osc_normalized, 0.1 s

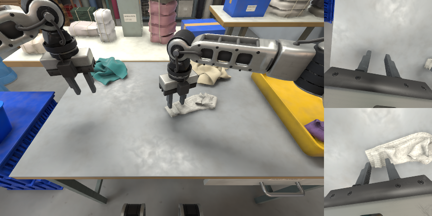R 468 -51 788, 0 -1 -100, 38 -92 1, 39. L 456 245 862, 0 0 -100, 19 -98 0, 36. Base. Head 0 49. Camera 118 0 1157, 66 0 -75, 0 -100 0

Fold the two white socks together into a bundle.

[0.000, 0.000, 0.000, 0.000, 0.000, 0.000, 0.25, 0.000, 0.000, 0.000, 0.000, 0.000, 0.000, 0.34, 0.000, 0.000, 0.000, 0.000, 0.000]
